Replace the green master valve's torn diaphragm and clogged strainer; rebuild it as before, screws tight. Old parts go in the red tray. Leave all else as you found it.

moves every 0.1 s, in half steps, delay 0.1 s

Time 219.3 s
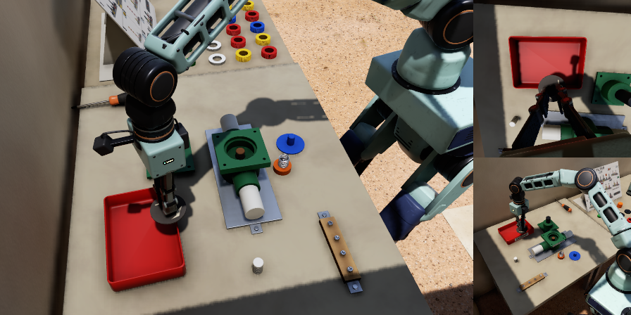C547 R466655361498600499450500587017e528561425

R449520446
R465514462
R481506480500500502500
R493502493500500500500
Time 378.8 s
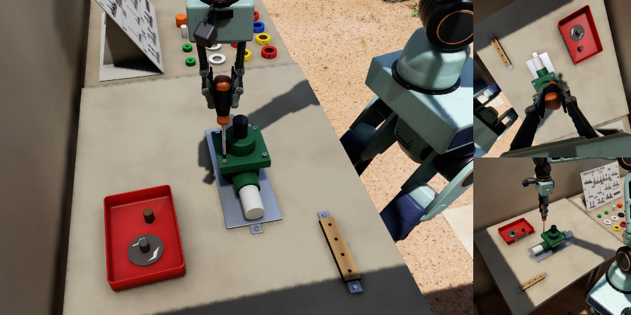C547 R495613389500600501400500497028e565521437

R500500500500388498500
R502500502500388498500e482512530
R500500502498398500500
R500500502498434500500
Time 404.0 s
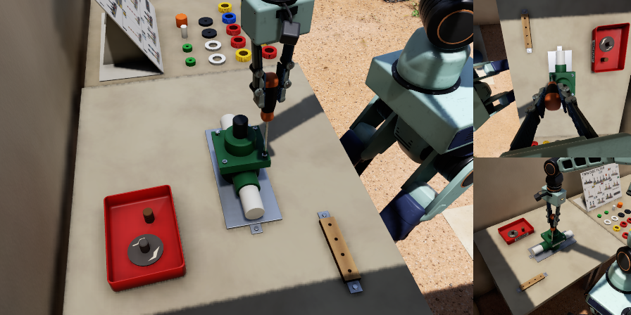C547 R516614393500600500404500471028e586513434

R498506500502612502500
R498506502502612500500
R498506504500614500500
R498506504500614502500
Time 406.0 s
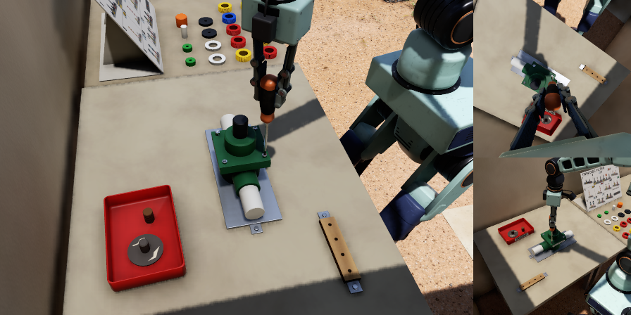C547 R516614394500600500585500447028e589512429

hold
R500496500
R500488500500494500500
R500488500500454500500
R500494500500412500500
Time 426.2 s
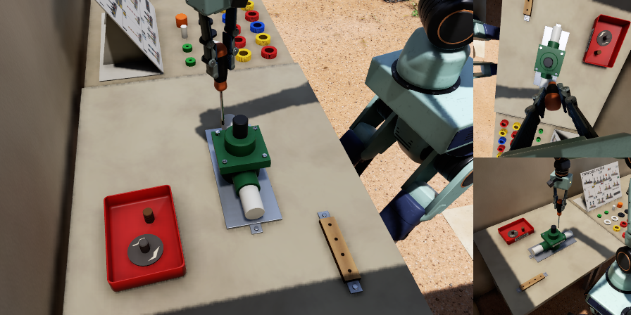C547 R493612413501600501430501428028e572517437

R493502491498442500500
R500500498500478500500
R502500500500496502500
hold
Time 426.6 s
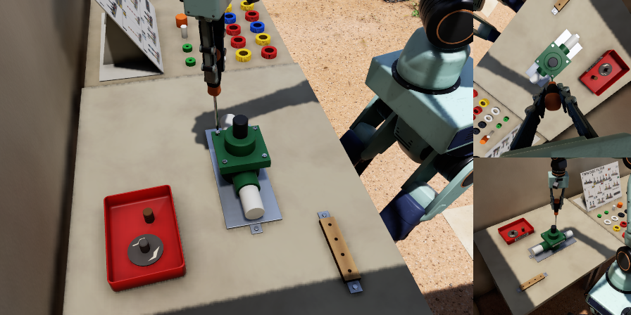C547 R491612410500600501469501405028e570518438

R500498500
R500500500
R500508500500500498500
R500516500500508498500
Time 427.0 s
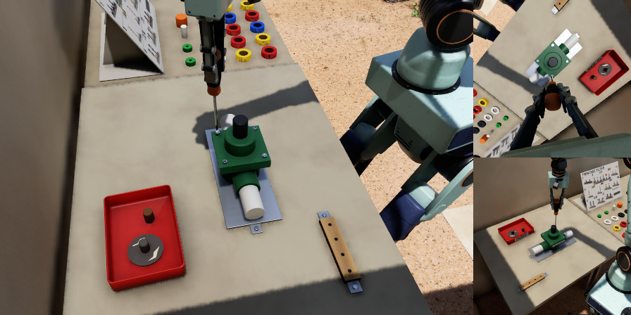C547 R491612410500600501469501405028e570518438

R498512500498546500500
R500508502500588500500
R498508500502608500500
R498508498502612498500
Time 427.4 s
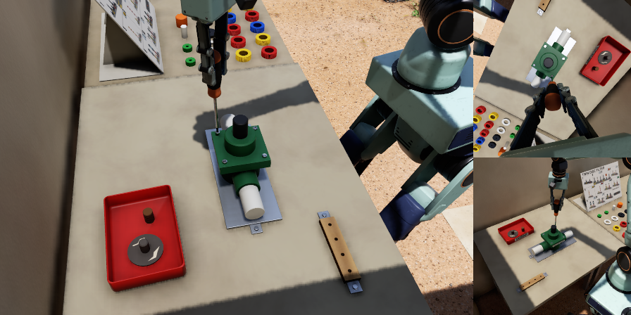C547 R491614410500600499440499420028e570518437

R498508500500612500500
R500508502500612500500
R498508500502614500500
R498508500502614500500
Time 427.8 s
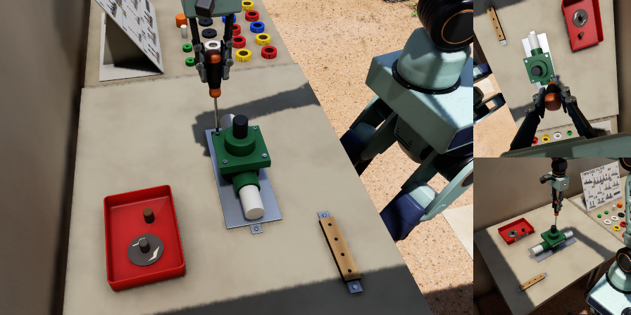C547 R490614410500600499400500490028e570518434

R500506502502612500500
R500506502500614502500
R500506502500614502500
R498506502502612500500
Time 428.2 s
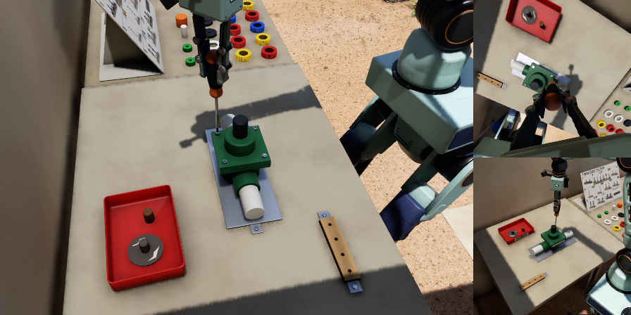C547 R490614411500600499426500568028e571518431

R498506502502614500500
R500506502502614500500
R502506502502612502500
R502506502502612502500
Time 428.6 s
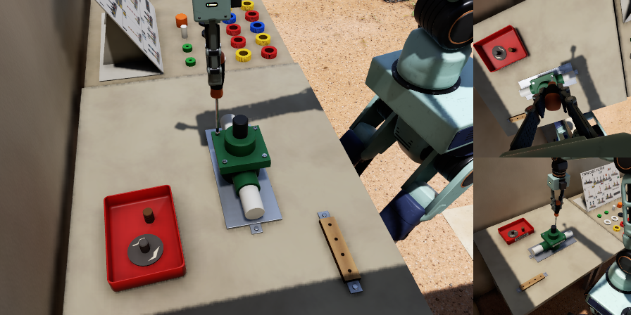C547 R490614411500600499501501600028e572518428

R500506502502612500500
R500506502502614500500
R500506500502614500500
R502506500504612500500
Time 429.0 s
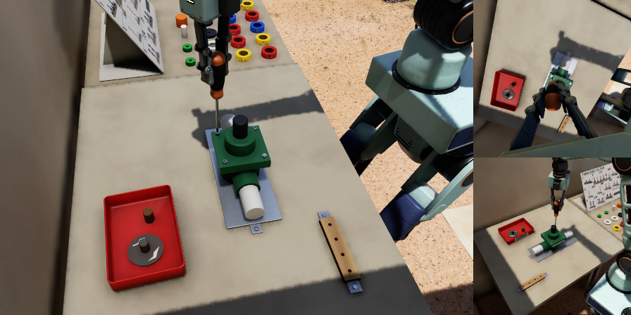C547 R491614411500600499575501566028e573518425

R502506500504614500500
R502506500502612500500
R500506500502614500500
R500506500502606500500e499502490
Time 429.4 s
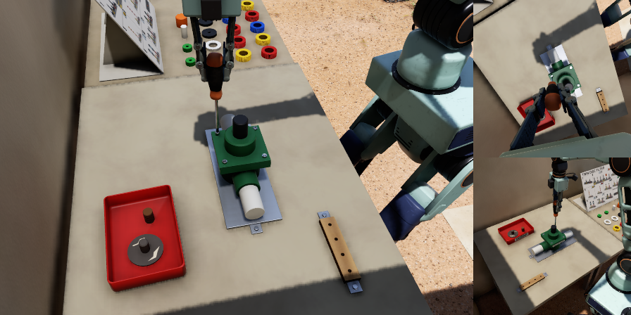C547 R491614411500600500600500490028e574518422

R500506500502568500500
hold
R500506502502504500500
hold
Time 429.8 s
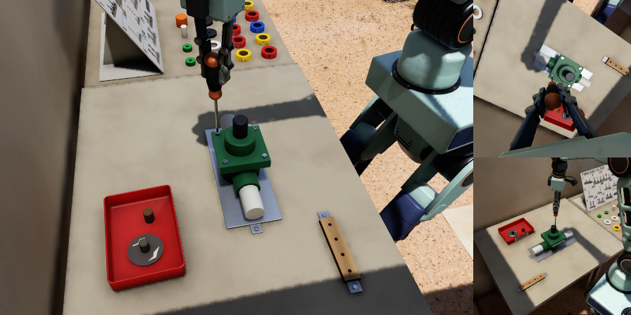C547 R491614410500600500582500443028e574518421

hold
R500496502
R500488502502492500500
R500486502502454500500
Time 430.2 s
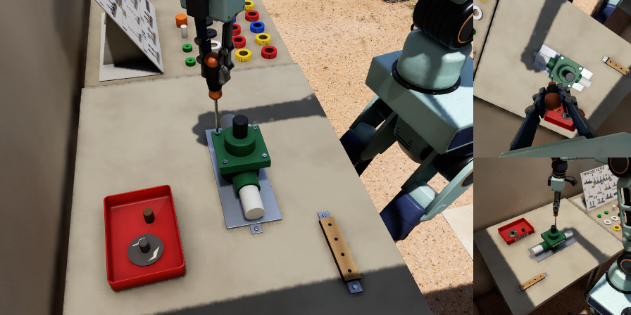C547 R491614410500600500582500443028e574518421

R500494500500412500500
R498500502500394498500
R498500502500390498500
R498498500500388500500
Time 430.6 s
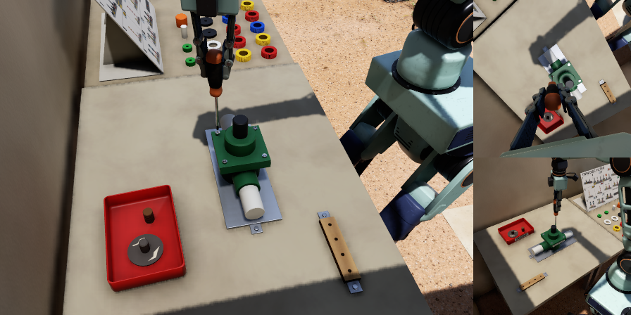C547 R491612411500600501599500483028e574517423

R498500500498388500500
R498500500498390498500
R498500500500390498500
R498500500500388500500
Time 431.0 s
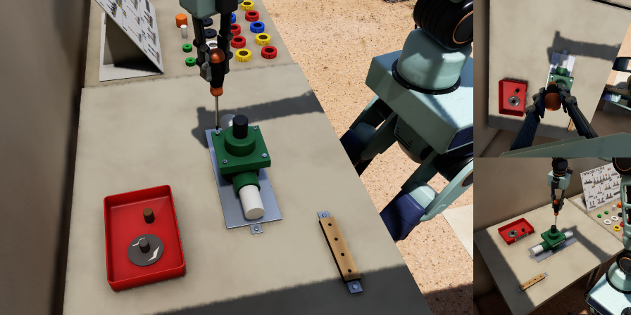C547 R491612411499600500579500561028e573517426

R500500500500388500500
R498500500500388500500
R498500498500388500500
R498498498498390498500
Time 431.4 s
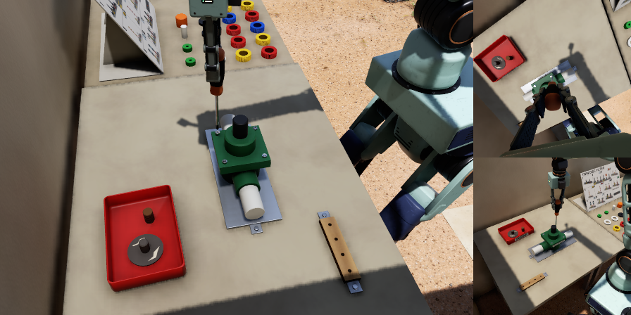C547 R490612411499600500497500600028e573517428

R500498498500388498500
R500500498500388500500
R502500498500390500500
R502500500500390500500
